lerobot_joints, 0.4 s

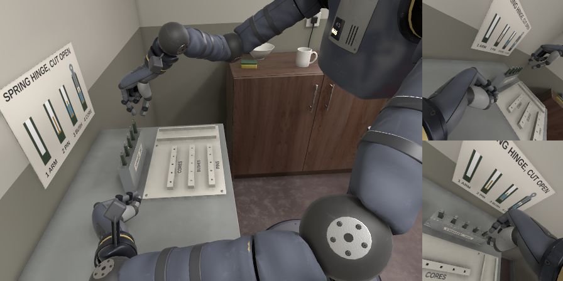R joints 50 22 -54 99 16 -92 60, 604 -94 157, 8 -2 -100, 98 -16 8, 1, tips 15 35 124, 16 58 125, 6 44 74, -10 40 66, -21 39 59. L joints 44 30 -51 46 135 -63 -26, 593 140 69, -37 -86 -34, -92 40 0, 0, tips 13 -39 123, 21 -48 125, 4 -49 125, -12 -51 122, -28 -53 110. Torso joints 790. Base. Camera 436 547 499, -4 -81 -58, -100 7 -3
{"right_j1.pos": 50.2, "right_j2.pos": 21.8, "right_j3.pos": -54.0, "right_j4.pos": 99.4, "right_j5.pos": 16.4, "right_j6.pos": -92.0, "right_j7.pos": 60.0, "right_grip.pos": 1, "right_thumb_x.pos": 15.2, "right_thumb_y.pos": 34.7, "right_thumb_z.pos": 123.7, "right_index_x.pos": 16.0, "right_index_y.pos": 58.0, "right_index_z.pos": 124.7, "right_middle_x.pos": 6.2, "right_middle_y.pos": 43.8, "right_middle_z.pos": 74.0, "right_ring_x.pos": -9.9, "right_ring_y.pos": 40.1, "right_ring_z.pos": 65.7, "right_little_x.pos": -21.0, "right_little_y.pos": 38.7, "right_little_z.pos": 59.1, "left_j1.pos": 43.8, "left_j2.pos": 30.3, "left_j3.pos": -50.9, "left_j4.pos": 46.0, "left_j5.pos": 135.2, "left_j6.pos": -63.3, "left_j7.pos": -25.8, "left_grip.pos": 0, "left_thumb_x.pos": 13.2, "left_thumb_y.pos": -39.4, "left_thumb_z.pos": 123.3, "left_index_x.pos": 21.0, "left_index_y.pos": -48.4, "left_index_z.pos": 124.9, "left_middle_x.pos": 3.8, "left_middle_y.pos": -49.3, "left_middle_z.pos": 124.7, "left_ring_x.pos": -12.3, "left_ring_y.pos": -50.9, "left_ring_z.pos": 121.8, "left_little_x.pos": -27.6, "left_little_y.pos": -53.1, "left_little_z.pos": 109.6, "t1.pos": 789.9, "forward.pos": 0.0, "left.pos": 0.0, "turn_left.pos": 0.0}

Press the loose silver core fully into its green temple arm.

{"right_j1.pos": 51.1, "right_j2.pos": 17.7, "right_j3.pos": -55.3, "right_j4.pos": 91.9, "right_j5.pos": 14.4, "right_j6.pos": -87.3, "right_j7.pos": 59.9, "right_grip.pos": 4, "right_thumb_x.pos": 15.1, "right_thumb_y.pos": 33.7, "right_thumb_z.pos": 123.8, "right_index_x.pos": 15.7, "right_index_y.pos": 59.0, "right_index_z.pos": 124.7, "right_middle_x.pos": 6.2, "right_middle_y.pos": 43.9, "right_middle_z.pos": 74.2, "right_ring_x.pos": -10.0, "right_ring_y.pos": 40.0, "right_ring_z.pos": 66.0, "right_little_x.pos": -21.5, "right_little_y.pos": 38.6, "right_little_z.pos": 59.1, "left_j1.pos": 43.8, "left_j2.pos": 30.3, "left_j3.pos": -50.9, "left_j4.pos": 46.1, "left_j5.pos": 135.2, "left_j6.pos": -63.3, "left_j7.pos": -25.7, "left_grip.pos": 0, "left_thumb_x.pos": 14.3, "left_thumb_y.pos": -42.2, "left_thumb_z.pos": 122.8, "left_index_x.pos": 21.2, "left_index_y.pos": -51.1, "left_index_z.pos": 124.8, "left_middle_x.pos": 3.9, "left_middle_y.pos": -49.3, "left_middle_z.pos": 123.9, "left_ring_x.pos": -12.3, "left_ring_y.pos": -51.2, "left_ring_z.pos": 121.7, "left_little_x.pos": -27.5, "left_little_y.pos": -53.5, "left_little_z.pos": 109.6, "t1.pos": 789.2, "forward.pos": 0.2, "left.pos": 0.0, "turn_left.pos": 0.0}
